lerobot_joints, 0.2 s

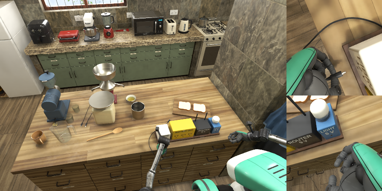R joints -10 102 23 135 96 -47 97, 420 -153 125, -5 78 -62, 82 -32 -47, 10, tips 17 29 106, 17 65 108, 7 44 74, -10 40 66, -21 39 59. L joints 35 62 -18 116 68 -94 138, 493 274 37, 35 -66 -67, 3 -70 71, 0, tips 17 -35 106, 19 -55 109, 6 -45 62, -10 -43 55, -22 -42 50. Torso joints 234. Base. Camera -164 528 1170, 74 -9 -67, -14 -99 -1
{"right_j1.pos": -10.4, "right_j2.pos": 101.6, "right_j3.pos": 22.6, "right_j4.pos": 134.8, "right_j5.pos": 96.4, "right_j6.pos": -46.6, "right_j7.pos": 97.1, "right_grip.pos": 11, "right_thumb_x.pos": 17.4, "right_thumb_y.pos": 28.9, "right_thumb_z.pos": 106.2, "right_index_x.pos": 17.5, "right_index_y.pos": 65.0, "right_index_z.pos": 108.0, "right_middle_x.pos": 6.6, "right_middle_y.pos": 43.6, "right_middle_z.pos": 73.8, "right_ring_x.pos": -9.7, "right_ring_y.pos": 40.1, "right_ring_z.pos": 66.0, "right_little_x.pos": -21.5, "right_little_y.pos": 39.1, "right_little_z.pos": 59.4, "left_j1.pos": 34.7, "left_j2.pos": 62.0, "left_j3.pos": -18.5, "left_j4.pos": 115.9, "left_j5.pos": 68.3, "left_j6.pos": -94.2, "left_j7.pos": 137.6, "left_grip.pos": 0, "left_thumb_x.pos": 17.1, "left_thumb_y.pos": -35.3, "left_thumb_z.pos": 106.4, "left_index_x.pos": 18.6, "left_index_y.pos": -55.3, "left_index_z.pos": 108.6, "left_middle_x.pos": 6.3, "left_middle_y.pos": -45.5, "left_middle_z.pos": 61.7, "left_ring_x.pos": -9.7, "left_ring_y.pos": -43.3, "left_ring_z.pos": 55.1, "left_little_x.pos": -21.9, "left_little_y.pos": -42.3, "left_little_z.pos": 49.9, "t1.pos": 233.7, "forward.pos": 0.0, "left.pos": 0.0, "turn_left.pos": 0.0}

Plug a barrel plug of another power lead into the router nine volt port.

{"right_j1.pos": -10.2, "right_j2.pos": 101.3, "right_j3.pos": 22.5, "right_j4.pos": 134.9, "right_j5.pos": 96.4, "right_j6.pos": -46.8, "right_j7.pos": 97.1, "right_grip.pos": 11, "right_thumb_x.pos": 17.1, "right_thumb_y.pos": 28.7, "right_thumb_z.pos": 106.6, "right_index_x.pos": 17.4, "right_index_y.pos": 65.0, "right_index_z.pos": 108.1, "right_middle_x.pos": 6.6, "right_middle_y.pos": 43.7, "right_middle_z.pos": 73.9, "right_ring_x.pos": -9.8, "right_ring_y.pos": 40.3, "right_ring_z.pos": 65.9, "right_little_x.pos": -21.3, "right_little_y.pos": 39.1, "right_little_z.pos": 59.5, "left_j1.pos": 42.1, "left_j2.pos": 57.2, "left_j3.pos": -22.7, "left_j4.pos": 109.3, "left_j5.pos": 67.5, "left_j6.pos": -99.3, "left_j7.pos": 135.6, "left_grip.pos": 0, "left_thumb_x.pos": 18.3, "left_thumb_y.pos": -45.8, "left_thumb_z.pos": 100.6, "left_index_x.pos": 20.9, "left_index_y.pos": -44.5, "left_index_z.pos": 101.9, "left_middle_x.pos": 6.3, "left_middle_y.pos": -45.5, "left_middle_z.pos": 61.6, "left_ring_x.pos": -9.9, "left_ring_y.pos": -43.4, "left_ring_z.pos": 55.1, "left_little_x.pos": -21.6, "left_little_y.pos": -42.4, "left_little_z.pos": 49.7, "t1.pos": 233.7, "forward.pos": 0.0, "left.pos": 0.0, "turn_left.pos": 0.0}
